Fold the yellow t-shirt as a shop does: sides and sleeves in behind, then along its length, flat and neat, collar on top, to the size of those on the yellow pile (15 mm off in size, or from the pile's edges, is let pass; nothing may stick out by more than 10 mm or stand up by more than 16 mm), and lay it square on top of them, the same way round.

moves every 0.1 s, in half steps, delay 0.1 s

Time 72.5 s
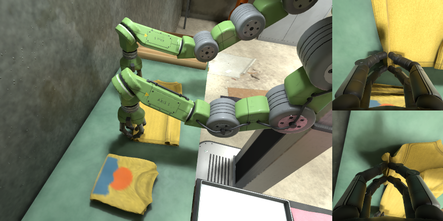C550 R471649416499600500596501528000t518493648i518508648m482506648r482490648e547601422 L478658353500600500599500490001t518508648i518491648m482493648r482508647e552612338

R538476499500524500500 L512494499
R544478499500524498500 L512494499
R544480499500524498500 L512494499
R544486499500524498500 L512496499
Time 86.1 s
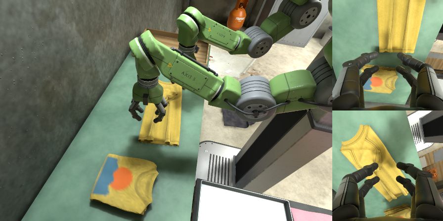C550 R525632402500600500580500439040t518472647i518528647m482528647r482472647e596592422 L493629352500600500599500490040t518528646i518472646m482472646r482528646e566587336

R502498494500504500500t500502499i500497499m500497499 L496496466500522500500t500499500
R499498488500506502500t500506498i500492498m500491498r500508498 L491496455500528500500t500495499i500507499m500507499r500493499
R499498482502508502500t500501500i500499500m500499500r500501500 L490496451500530500500t500497500i500503500m500503500r500497500e493496488
R498500476502510500500t500503500i500496499m500496499r500504499 L490498451500532500500t500496499i500505499m500505499r500496499e495492488
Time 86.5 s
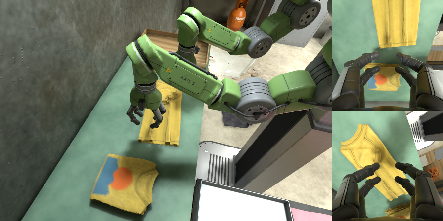C550 R524632401500600500578500437030t518476645i518523645m482522646r482477646e596592421 L491628345500600500597500475033t518525646i518476646m482476646r482524646e565588334

R500502472500512500500t500499501i500501501m500502501r500499501 L490498451500532500500t500500501i500499501m500499501r500500501e497490488
R498502466500514500500t500502500i500497500m500496500r500504500 L490498451500534500500r500501501e493498488
R497502462502516502500t500499501i500502501m500502501r500499501 L492496450498534502500
R497502456502518502500 L492496450498536502500
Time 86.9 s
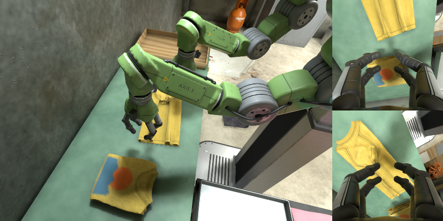C550 R524633394500600501571501430029t518477646i518522646m482521646r482478646e594593419 L489628334500600501588500453032t518524647i518476647m482476647r482524647e563586332

R497504454500520502500 L492498450498536500500
R496506450500522500500 L492500450500536500500
R494506448500524500500 L495500452500536500500
R494508448502526502500 L495498452500538500500
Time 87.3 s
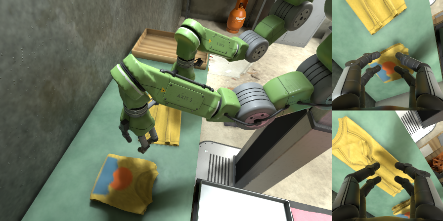C550 R523634384500600503560502420032t518476647i518524646m482524647r482476647e590594415 L487628324500600501573500432032t518524647i518476647m482476647r482524647e561588329

R496510448502526502500 L495498454498538500500
R496512446502528502500 L495500456498536500500
R496512446500528502500 L497500458498536500500e493494486
R494514450500528502500 L497500460500536500500
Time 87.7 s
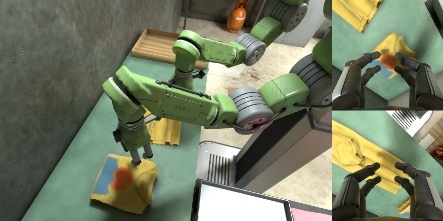C550 R521636373500600505544505410032t518476647i518524646m482524647r482476647e586594410 L486629315500600500553500415032t518524647i518476647m482476647r482524647e559589326

R497516452500528502500 L499500462500534500500
R497518452502526502500 L499500464500532502500
R497518454502526502500 L500500466498532502500
R497518458500526502500 L502502468498530500500
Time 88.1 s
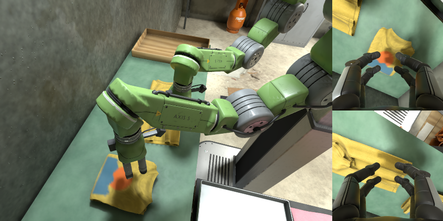C550 R519640363500600507526507404032t518476647i518524646m482524647r482476647e582594404 L485629306500600501531501405032t518524647i518476647m482476647r482524647e557588323

R497520460500526502500 L500502472500530500500
R498520466500524502500 L500500476500528500500
R498518468500522502500 L502500478500526500500
R498516472500520502500 L503500480498522500500
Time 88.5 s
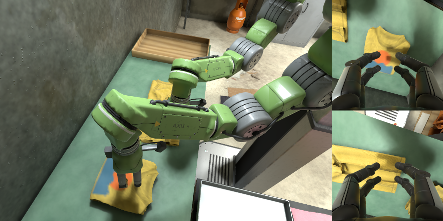C550 R518645355501600508508508401032t518476647i518524646m482524647r482476647e578592398 L484630301500600500511500401032t518524647i518476647m482476647r482524647e556589321

R498516474500518502500 L503502482498520500500
R500516478500514502500 L503500484500516500500
R501514482500512502500 L503500488500514500500
R501510486500512502500 L503500490500512502500
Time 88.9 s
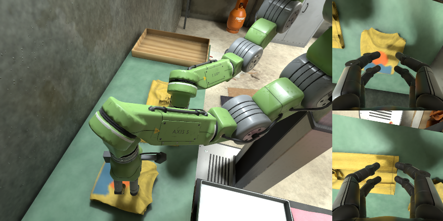C550 R518648350501600509496509400032t518476647i518524646m482524647r482476647e576591395 L484630297500600500497500400032t518524647i518476647m482476647r482524647e555589320

R501506490500510502500 L504498494500510502500
R502504494 L502498496500506500500
R502502496498502500500 L502498498498504500500
L502498500
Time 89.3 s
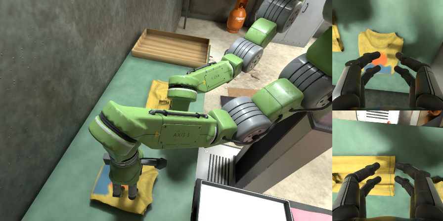C550 R517650347501600509490509401032t518476647i518524646m482524647r482476647e575590393 L484631295500600500491500400032t518524647i518476647m482476647r482524647e555590319

R502500502500502500500
hold
hold
R502508502
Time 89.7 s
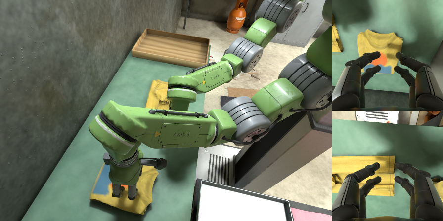C550 R517650347501600509489509401032t518476647i518524646m482524647r482476647e575590393 L484631295500600500490500400032t518524647i518476647m482476647r482524647e555590319

R504518502
R504524502
R502522502
R502520502
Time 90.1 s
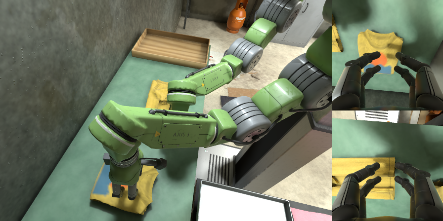C550 R518654347501600509489509401032t518476647i518524646m482524647r482476647e575590393 L484631295500600500491500400032t518524647i518476647m482476647r482524647e555590319

R502520504
R502518504
R502516502
R504516502
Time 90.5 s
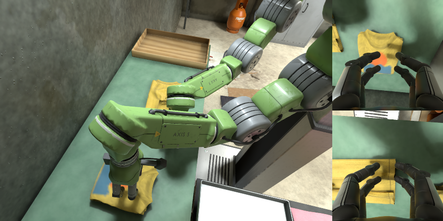C550 R517658347501600509489509401032t518476647i518524646m482524647r482476647e575590393 L484631295500600500491500400032t518524647i518476647m482476647r482524647e555590319

R504514502
R502510502
R502506502
R502504502
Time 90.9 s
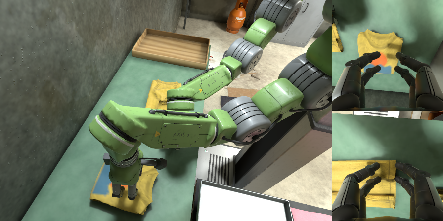C550 R518661347501600509489509401032t518476647i518524646m482524647r482476647e575590393 L484631295500600500491500400032t518524647i518476647m482476647r482524647e555590319

hold
R502502502
Rt500500499
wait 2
R502502506t500502500i500498500m500498500r500503500
R503502510t500504501i500495500m500495500r500505500
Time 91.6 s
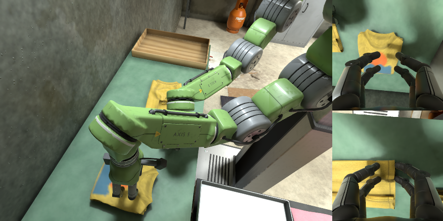C550 R518662347501600509489509401032t518476646i518524646m482524646r482476647e575590392 L484631295500600500491500400032t518524647i518476647m482476647r482524647e555590319

R505502512r500505500
R505502512t500504500i500496500m500496500r500505500
R503500512t500505500i500496500m500496500r500505500
R503500512t500505500i500496500m500496500r500505500
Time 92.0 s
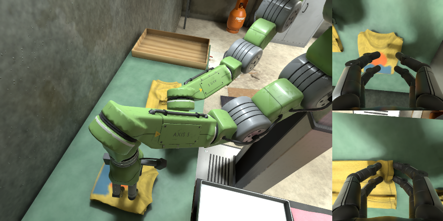C550 R518662349501600509489509401023t518481647i518519646m482519646r482482646e576591394 L484631295500600500491500400032t518524647i518476647m482476647r482524647e555590319

R503500512t500505500i500496500m500496500r500504500
R503500512t500505500i500495500m500496500r500504500
Rt500505500i500495500m500496500r500504500
R502502506t500505500i500495500m500495500r500504500
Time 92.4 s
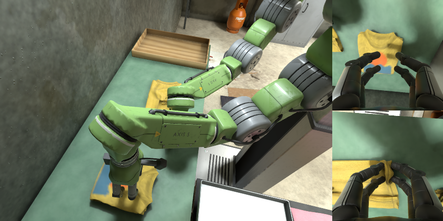C550 R518662351501600509490509401012t518487647i518515647m482515646r482488646e576592395 L484631295500600500491500400032t518524647i518476647m482476647r482524647e555590319

Rt500505500i500495500m500495500r500504501
R504502504t500506500i500494500m500494500r500504501
Rt500506500i500493500m500494500r500505500
Rt500505499i500492499m500493499r500507499
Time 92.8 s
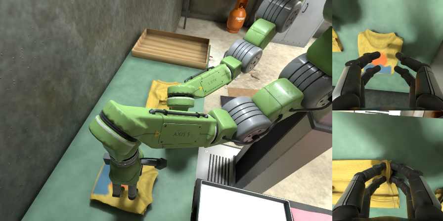C550 R518661351501600509490509401005t518491648i518512648m482512648r482490647e577592395 L484631295500600500491500400032t518524647i518476647m482476647r482524647e555590319

Rt500502498i500496498m500491498r500508499
Rt500505498i500493497m500494498r500505498
Rt500510496i500488495m500489495r500510495
Rt500513495i500482493m500483492r500516492
Rt500515494i500479491m500481491r500518491
hold
Rt500514493
R502504504498500500500 L502498504
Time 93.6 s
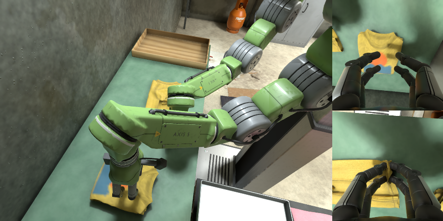C550 R518661351500600509490509401002t518493648i518511648m482510648r482492647e577592395 L484631295500600500491500400032t518524647i518476647m482476647r482524647e555590319

R504504504496500502500 L503498508
R504502506492500505500 L503500514
R504502506488500505500 L503500518502500500500
R504500506484500507500 L504500524
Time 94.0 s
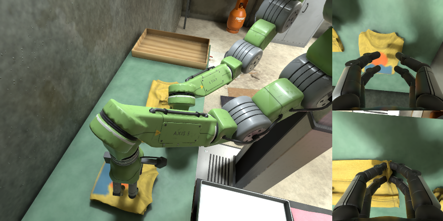C550 R518661351499600506490506401002t518493648i518511648m482510648r482492647e578594397 L485631296500600500491500400032t518524647i518476647m482476647r482524647e555590319

R504498506483502509500 L504500530
R504498506479502510500 L505502536
R502496506477502510500 L505502540502500500500
R502496506477500512500 L505504544
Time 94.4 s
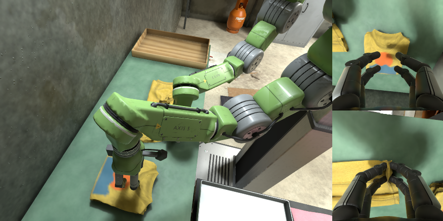C550 R518661352494600494489494401002t518493648i518511648m482510648r482492647e583598403 L485631302500600501491501400032t518524647i518476647m482476647r482524647e556590321

R502496506477500512500 L505506548
R504496506479502512500 L506508550502500500500
R504496506479502510500 L508510552
R502496504483500509500 L506512554504500500500
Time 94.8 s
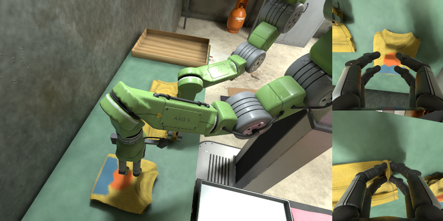C550 R518660352486597479489478403002t518494647i518511648m482510648r482492647e590602410 L486633311500600502491502400032t518524647i518476647m482476647r482524647e558591325

R502498504484500507500 L506512556
R502498502490500505500 L506514556
R502498502494500504500 L508516554502500500500
R502498502496500502500 L508518554504500500500
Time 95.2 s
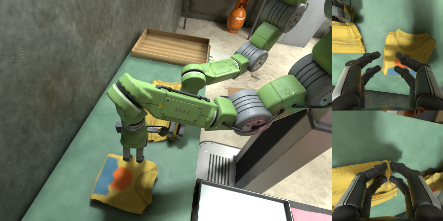C550 R518660352482594470490468406001t518494647i518511648m482510648r482492647e594604414 L486636322501600503491503400032t518524647i518476647m482476647r482524647e560592328

L508520554
L508520552504500502500
L507520548
L507520546
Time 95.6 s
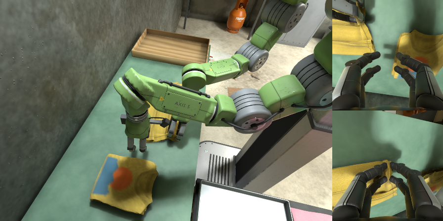C550 R518659352481593468491466406001t518494647i518511648m482510648r482492647e595604414 L488640333501600505491505401032t518524647i518476647m482476647r482524647e563594330

L507522542502500500500
L509522539504500500500
L507520536
L506518532
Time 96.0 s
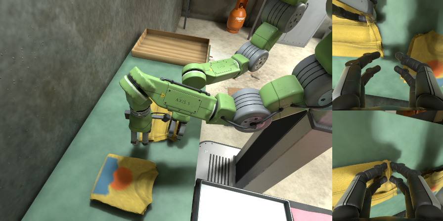C550 R518659352481593468491466406001t518494647i518511648m482510648r482492647e595604414 L489645341501600507491507401032t518524647i518476647m482476647r482524647e564595332

L506518530502500500500
L506516524
L506514522
L505512518
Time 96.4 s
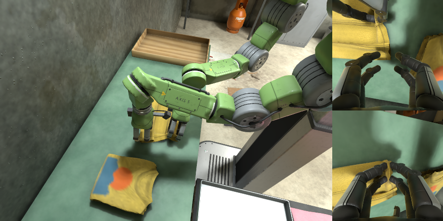C550 R518659352481593468491466406001t518494647i518511648m482510648r482492647e595604414 L489649347501600507491508401032t518524647i518476647m482476647r482524647e565596333

L505510514502500500500
L503506508
L502502506
hold
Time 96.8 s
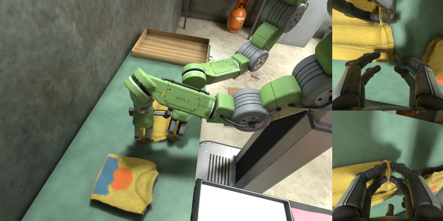C550 R518659352481593468491466406001t518494647i518511648m482510648r482492647e595604414 L490651350501600508491508401032t518524647i518476647m482476647r482524647e565597334

hold
hold
L504508502
L504518502
L504522502
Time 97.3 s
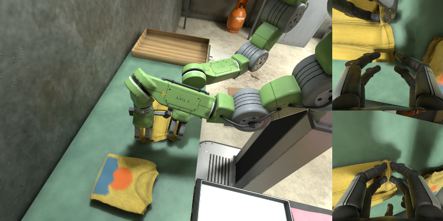C550 R518659352481593468491466406001t518494647i518511648m482510648r482492647e595604414 L490652350501600509491509401032t518524647i518476647m482476647r482524647e565597334

L502520502
L502520502
L502520502
L502516502
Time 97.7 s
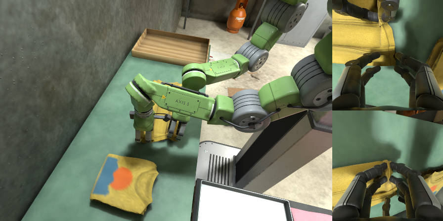C550 R518660352481593468491466406001t518494647i518511648m482510648r482492647e595604414 L490657350502600508491509401032t518524647i518476647m482476647r482524647e566598334

L504514502
L504514502500500502500
L502512502
L502508502
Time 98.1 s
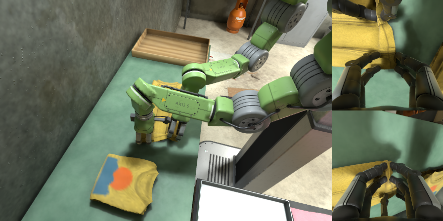C550 R518660352481593468491466406001t518494647i518511648m482510648r482492647e595604414 L490660351501600509491509401032t518524647i518476647m482476647r482524647e566599334

L502506502
L504506500
hold
L502506502
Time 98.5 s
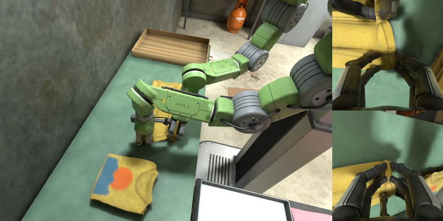C550 R518659352481593468491466406001t518494647i518511648m482510648r482492647e595604414 L490661351500600508491508401032t518524647i518476647m482476647r482523646e566599334

hold
L504504502
hold
Lr500502501
Lt500499499
Li500500499
hold
Lt500498500i500503500m500504500r500499501
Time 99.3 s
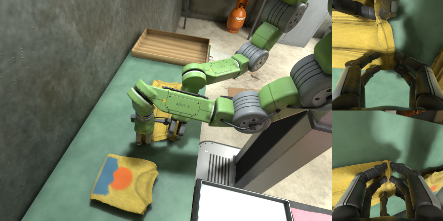C550 R518659352481593468491466406001t518494647i518511648m482510648r482492647e595604414 L490661351500600508491508401031t518523646i518476646m482476647r482523646e566599334

L504504504t500496501i500504501m500506500r500497501
L505502508r500496501
L505502510t500496500i500505500m500506499r500496500
L505504510t500494500i500506500m500506500r500496501
L505504512i500506500m500506500r500496501
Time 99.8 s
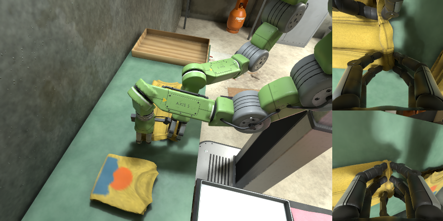C550 R518660352481593468491466406001t518494647i518511648m482510648r482492647e595604414 L490661352500600508491508401022t518519647i518481647m482482647r482519646e566599334

L505502512t500495500i500505500m500505500r500496501
L505502510t500494500i500506500m500506500r500495500
L505504508t500494500i500505500m500505500r500495500
L503504508t500494500i500506500m500506500r500495500
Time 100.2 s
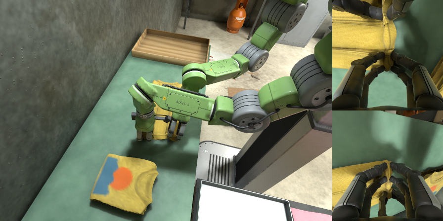C550 R518659352481593468491466406001t518494647i518511648m482510648r482492647e595604414 L491661353500600508491508401009t518512647i518487647m482488647r482514647e566599335

Lt500494499i500506499m500506499r500495500
Lt500493499i500507499m500506499r500495500
L504504502t500498499i500503499m500507499r500494500
Lr500493499
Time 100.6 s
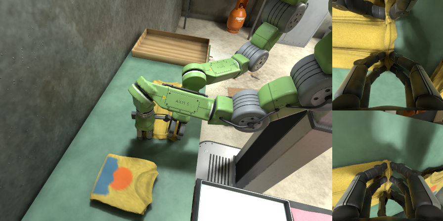C550 R518659352481593468491466406001t518494647i518511648m482510648r482492647e595604414 L490661354500600508491508401004t518510648i518490648m482492647r482511647e566599335

Lm500503499r500492499
Lt500492497i500508497m500508496r500492497
Lt500488495i500514494m500514493r500487493
Lt500485494i500519492m500519491r500483491
Lm500519491
hold
